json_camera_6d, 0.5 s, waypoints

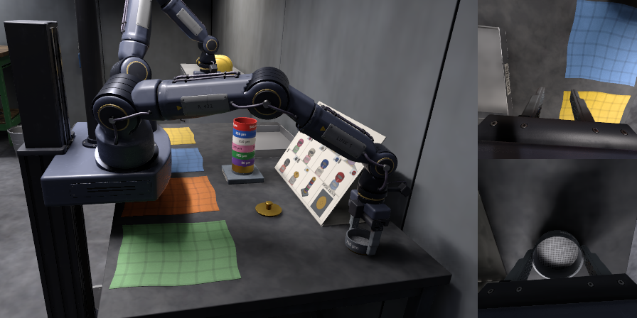R 319 210 949, -5 93 37, 23 37 -90, 78. L -128 -233 1488, -5 93 36, -97 4 -23, 44. Base. Camera 552, 5 -93 -37
{"right": {"position": [0.319, 0.210, 0.949], "rotation": [0.973, -0.041, 0.228, 0.227, 0.375, -0.899], "gripper": 0.078}, "left": {"position": [-0.128, -0.233, 1.488], "rotation": [0.227, 0.363, -0.904, -0.973, 0.038, -0.229], "gripper": 0.044}, "base": [0.000, 0.000, 0.000]}

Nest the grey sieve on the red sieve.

{"right": {"position": [0.314, 0.170, 0.934], "rotation": [0.973, -0.041, 0.228, 0.227, 0.374, -0.899], "gripper": 0.055}, "left": {"position": [-0.127, -0.233, 1.488], "rotation": [0.227, 0.363, -0.904, -0.973, 0.038, -0.229], "gripper": 0.044}, "base": [0.000, 0.000, 0.000]}
